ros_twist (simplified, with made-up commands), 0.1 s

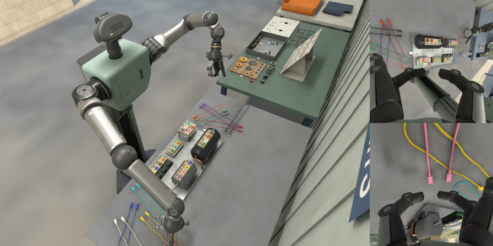R 610 -356 44, -20 26 -95, -85 -52 3, 24, tips 0 -23 129, 23 103 129, 0 19 131, -23 103 129. L 425 330 413, 23 -52 -83, -7 -85 52, 24, tips 0 23 129, 23 -99 133, 0 -19 131, -23 -100 132. Base. Camera 905 -640 1247, -38 54 -75, 84 55 -4

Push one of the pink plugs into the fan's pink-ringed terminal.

right_twist: {linear: {x: 0.001, y: 0.004, z: 0.002}, angular: {x: 0.00, y: 0.00, z: 0.00}}
right_gripper: {position: 0.020}
right_thumb: {thumb_x: 0.000, thumb_y: -0.017, thumb_z: -0.003}
right_index: {index_x: 0.000, index_y: 0.000, index_z: 0.000}
right_middle: {middle_x: 0.000, middle_y: 0.000, middle_z: 0.000}
right_ring: {ring_x: 0.000, ring_y: 0.000, ring_z: 0.000}
left_twist: {linear: {x: 0.000, y: 0.000, z: 0.000}, angular: {x: 0.00, y: 0.00, z: 0.00}}
left_gripper: {position: 0.020}
left_thumb: {thumb_x: 0.000, thumb_y: 0.014, thumb_z: 0.001}
left_index: {index_x: 0.000, index_y: 0.000, index_z: 0.000}
left_middle: {middle_x: 0.000, middle_y: 0.000, middle_z: 0.000}
left_ring: {ring_x: 0.000, ring_y: 0.000, ring_z: 0.000}
cmd_vel: {linear: {x: 0.000, y: 0.000}, angular: {z: 0.00}}
